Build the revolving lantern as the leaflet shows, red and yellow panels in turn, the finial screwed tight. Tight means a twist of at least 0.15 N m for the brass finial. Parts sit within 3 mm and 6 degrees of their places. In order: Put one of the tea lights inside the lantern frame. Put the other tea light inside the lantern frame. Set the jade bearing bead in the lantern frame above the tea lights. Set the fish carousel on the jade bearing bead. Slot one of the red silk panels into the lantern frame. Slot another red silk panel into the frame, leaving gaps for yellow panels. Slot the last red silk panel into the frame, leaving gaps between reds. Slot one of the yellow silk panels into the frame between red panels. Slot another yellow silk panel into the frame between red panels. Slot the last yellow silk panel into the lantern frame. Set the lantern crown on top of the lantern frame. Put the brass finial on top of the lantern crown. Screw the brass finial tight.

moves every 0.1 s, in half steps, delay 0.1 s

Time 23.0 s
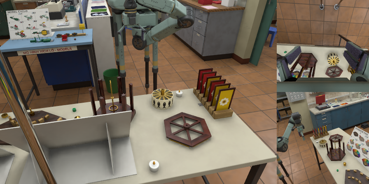C532 R488587526500600500597500522120e566563551

hold
R500494500
R500482500e500482500
R500468500e500466500
R500466500e502462499
R500478500e502476499
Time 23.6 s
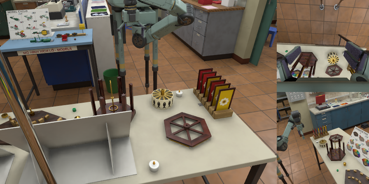C532 R487581526500600500597500522120e566558551

R500490500
hold
hold
hold
hold
B502499500
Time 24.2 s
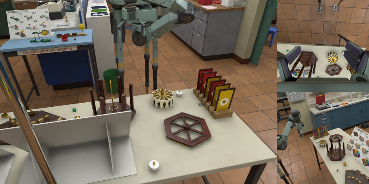C532 R487580526500600500597500522120e566556550

B508495500
B518488500
B530480500
B539473500
B547468499
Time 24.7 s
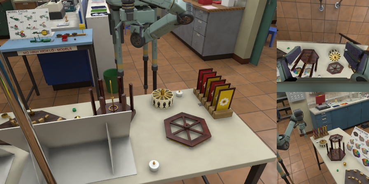C532 R484580516500600500597500522120e563556543

B552465499
B555464499
B555463500
B552465500
B548468500
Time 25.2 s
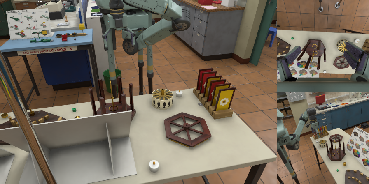C532 R472580485500600500597500522120e552556513

B540473500
B531479500
B521486500
B510494499
hold
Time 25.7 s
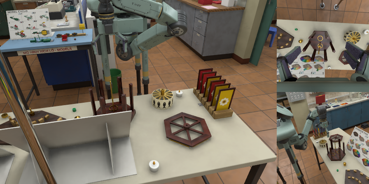C532 R464580466500600500598500522120e543556491

hold
hold
hold
hold
hold
R515510504500494500460
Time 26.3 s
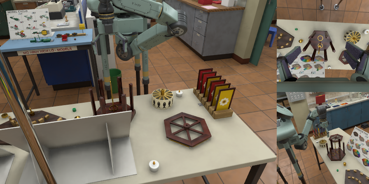C532 R464580466500600500598500522120e543556490

R532522507500486500460
R554534512500478500460
R571546516503470501460
R584556519503464501460e566548575
R589558521503462501460e561546589
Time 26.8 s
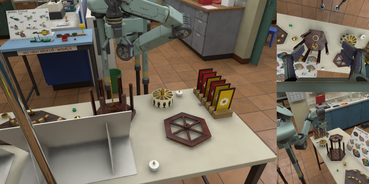C532 R477588469499600501592501539096e555565502

R590558522502462499464e554530616
R592558522502462499500e542524624
R588556519502464499500e529514630
R588556519503462501500e518516624
R589558521500462500500e504510628
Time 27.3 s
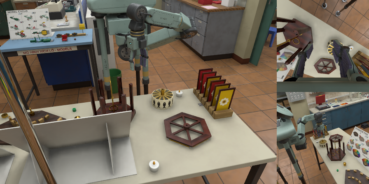C532 R500603474498600502574500568056e565572533

R589558521500462500500e501520616
R589556521500462500500e496528601
R588556519500462500500e485514597
R588556519502464499500e482508590
R590558522502462499500e484520576
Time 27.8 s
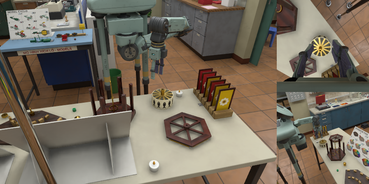C532 R523619480496600501546501589056e562577561

R587558521500462500500e487534563
R588558519500462500500
R585554518500464500500
R578550517500466500500
R563540513500474500500
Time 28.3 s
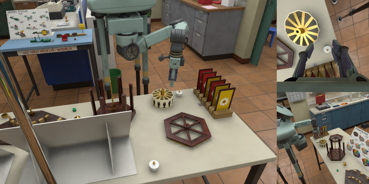C532 R545633485495600501515500599056e559586575

R545528508500482500500
R524514504499490498500
hold
hold
hold
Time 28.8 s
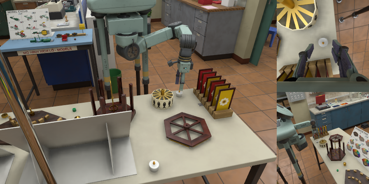C532 R553639487495600500503501600056e559588577

R499514498
R499530498
R500546500
R500550500
R498544501
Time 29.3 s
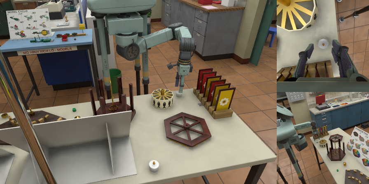C532 R553644487495600500503500600056e559591577

R498532501
R500518500
hold
hold
R500498500500500500476
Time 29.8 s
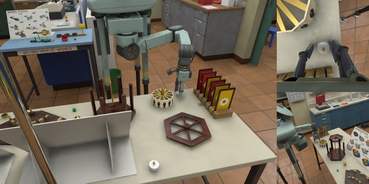C532 R553651487495600500503501600056e559594578

hold
hold
hold
hold
hold
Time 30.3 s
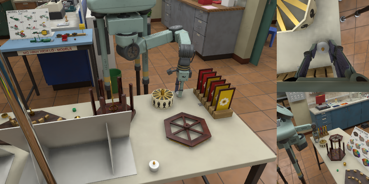C532 R553651487495600500503501600036e559594578

hold
hold
R500482500500496500500
R498462501500490500500
R490438498500480500500
R479424492501470502500
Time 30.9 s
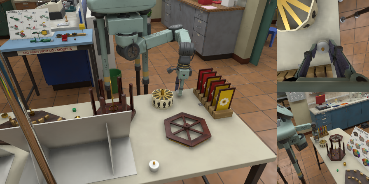C532 R553647487495600499500501600036e559592578

R462420485501464502500
R446426479502464499500
R426434473500462500500e494428468
R415444469500462500500
R410448467501462502500e503450450
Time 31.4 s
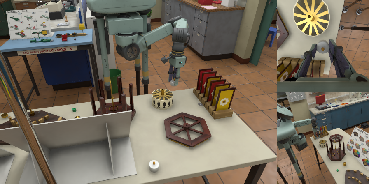C532 R539626482496600498466500594036e558573570

R407448466501462502500e513470439
R407450466499462503500e517482428
R407450466498464501500e515480418
R407452466501464502500e517488408
R407456466501462502500e514494392
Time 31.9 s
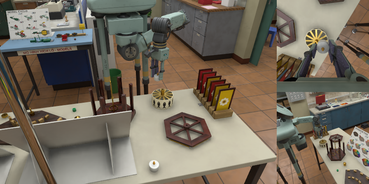C532 R515613473497600497437501578036e561566550

R404462465501460502500e502484391
R404464465498460501500e493480389
R403470466498462501500e486484383
R403476466498462501500e480492375
R402486464501462502500e470498368
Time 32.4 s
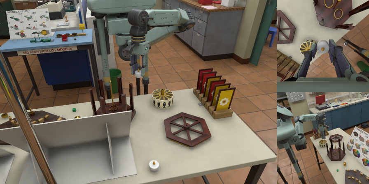C532 R493604465498600496417500555036e560562527

R404492463500462500500e460502371
R404500465498462501500e452504377
R410504467498464501500e449502394
R429508476498472501500e457506421
R450508483498482501500e467500452
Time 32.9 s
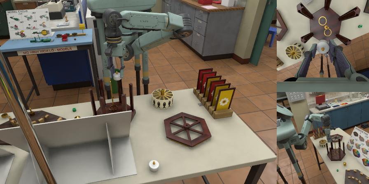C532 R468603456499600495403501525036e549561494

R475506489499490503500
hold
R500500500
hold
hold
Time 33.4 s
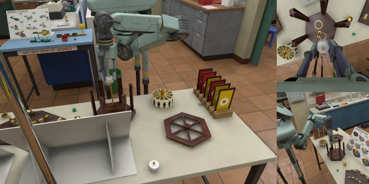C532 R462604453499600495401500516036e545561488

hold
R503514501
R503532501
R503556501
R502574499
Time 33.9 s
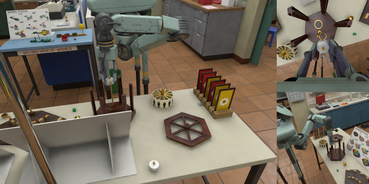C532 R462607453499600495401500516036e545563488

R500588500
R500596500
R500594500
R500588500e507538486
R501570502e506532489
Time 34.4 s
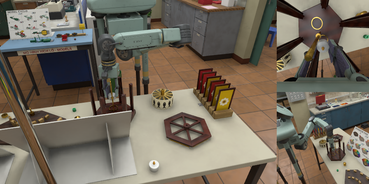C532 R462632453499600495401500516036e548572485

R501550502e503522492
R500534500e502514495
R500526500
R500520500
R500514500500500500510
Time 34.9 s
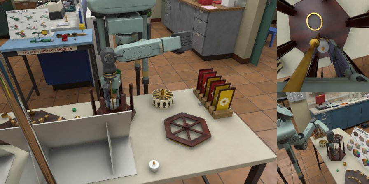C532 R462643453499600495401500516036e549576483

R500508500500500500506
hold
hold
hold
hold
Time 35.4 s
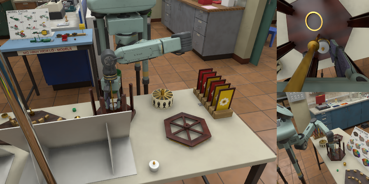C532 R462644453499600495401500516042e549577483

R500500500
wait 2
R500482500
R500460500
R500428500
R500406500
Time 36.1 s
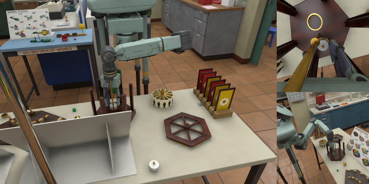C532 R462639453499600495401500516042e549575484

R500392500
R500388500502502499500
R499384498502508499500e485466505
R501386497502516499500e485472500
R508388490500524500500e486478498
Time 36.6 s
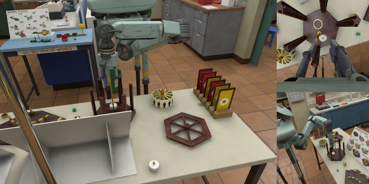C532 R462610453499600495402500520042e547565488

R518394476500528500500e487484495
R533408456499532498500
R548428438501534497514
R563458422502532499500
R570482413500530500500e506516493
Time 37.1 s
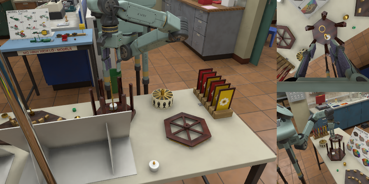C532 R470587443498600496411500545045e544562486

R571502410499526498500e504506500
R571508405499524498500e499510494
R568512400499524498500e493516481
R562516401497524499500e485500483
R556514397497526499500e478496477
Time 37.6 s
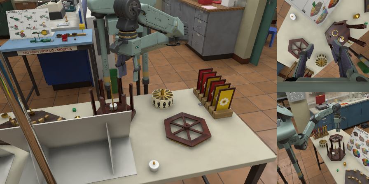C532 R488587420496600497423499564056e544566483

R551514397497524499500
R545514393497524499500
R541516388497524499500
R536520388497526499500
R533526390497526497500
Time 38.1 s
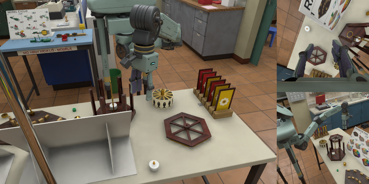C532 R500590393495600498439498579056e534567472

R531544395498528496500
R526562409498530496500
R521584426497530497500
R516598444497530497500
R513610465497528499500
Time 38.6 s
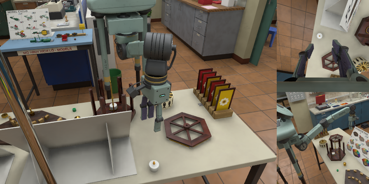C532 R506605371494600499461499592056e515573457

R505614482497526499500
R504614494499524498500
R502608499499522498500
R500582500500518500500
R500556500500512500500
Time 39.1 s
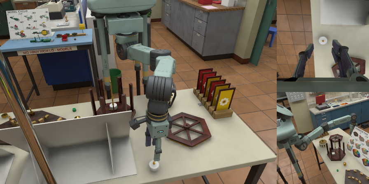C532 R508635368495600500484499599056e522590456

R500526500
R500510500
R500500500
hold
R500502500
R500514500
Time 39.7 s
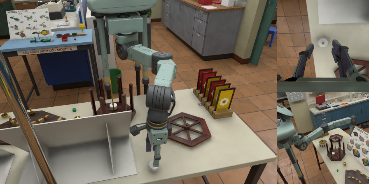C532 R508639367495600500486500599056e522591456

R500530500
R502544499
R503552501
R501546502
R500532500
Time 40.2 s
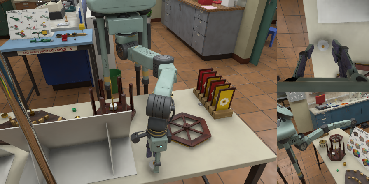C532 R508649368495600500486500599056e524597457

R500516500
R500506500
hold
R500500500498500501476
R500500500
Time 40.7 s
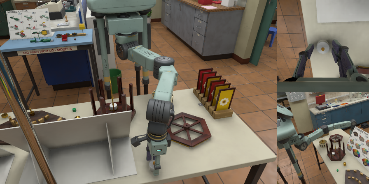C532 R508651368495600500486500599056e525598457

hold
hold
hold
hold
hold
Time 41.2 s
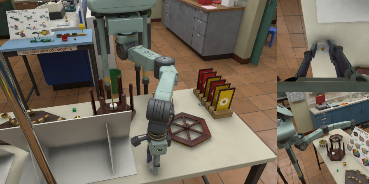C532 R508651368495600499486500599036e525598457

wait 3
R500482500
R500460500
R500430500
R500410500
R498398501502502499500
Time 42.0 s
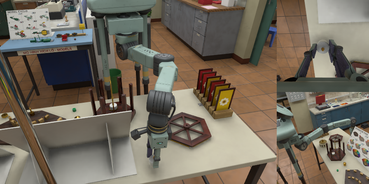C532 R508641368495600499486500599036e524594457

R496392502
R496388506500502500500
R494390511500504500500
R487392519500510500500
R480400529500516500500
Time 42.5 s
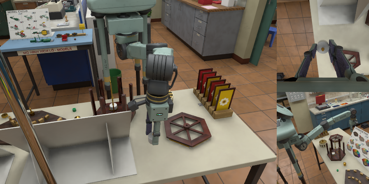C532 R506610370495600499490500599036e515577456

R474406543500522500500
R467414557502528499500
R459432568502532499500
R454450576503536501500
R449466585501538502500
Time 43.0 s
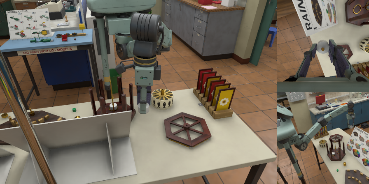C532 R498591383496600500512500599036e519568461

R448478588501536502500
R443488590503536501500
R443494590503538501500
R442500593503538501500e533488533
R444506594503538501500e529484535
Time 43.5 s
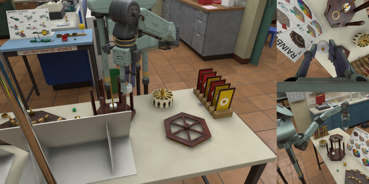C532 R482586408496600501547501588036e533565472

R443510595503536501500
R444514592503536503500
R448522583503538503500
R456534571503538501500
R465552554503536501500
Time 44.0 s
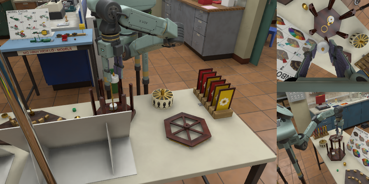C532 R469591430497600503573500568036e538566476

R476566538501534502500e516526501
R489560518501526502500e516508510
R495548509501518502500e510504508
R498526501501510502500
hold
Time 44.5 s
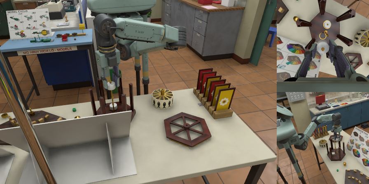C532 R465604435497600504586500551036e541570477

R500500500500500500500
hold
R500502500
R500514500
R500530500
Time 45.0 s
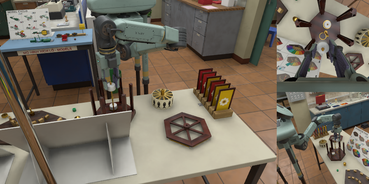C532 R465604435497600504586500551036e541570477

R500554500
R500576500
R500592500
R500596500
R500596500
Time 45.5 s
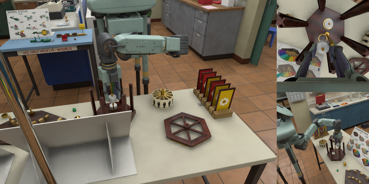C532 R465622435497600505586500551036e543578476

R501590502
R501572502
R500550500
R500534500
R500526500
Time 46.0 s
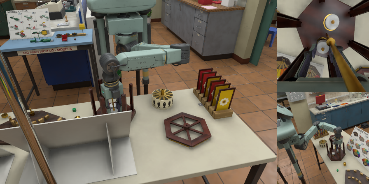C532 R465641435497600504586500551036e546588475

R500518500
R500514500500500500510
R500508500500500500506
hold
hold
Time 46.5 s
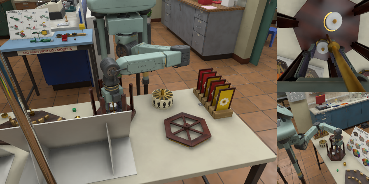C532 R465645435497600504586500551042e546590475

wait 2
R500482500
R500460500
R500432500
R500410500
R500394500
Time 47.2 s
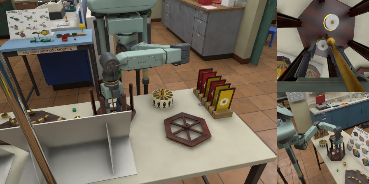C532 R465637435497600504586500552042e546587476

R500388500
R498390501
R497386499
R496390502
R493388503500496500500
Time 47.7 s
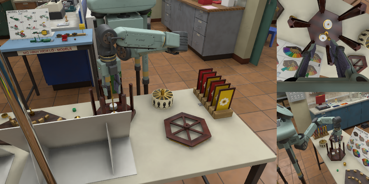C532 R465609435497600504586500551042e542573476

R482392508502492499500
R468398512503488501496e457434502
R448422522503480503500
R432454529503470503500
R425498533503464503500e465476492
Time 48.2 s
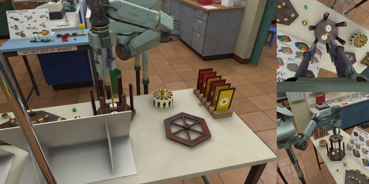C532 R457581439495600506579500561038e530555477

R428534531504462505500e478510477
R435562530505462506500e487538462
R437572527505462506500e490546460
R439580526505462506500e493538470
R441584525503462505500e491546467
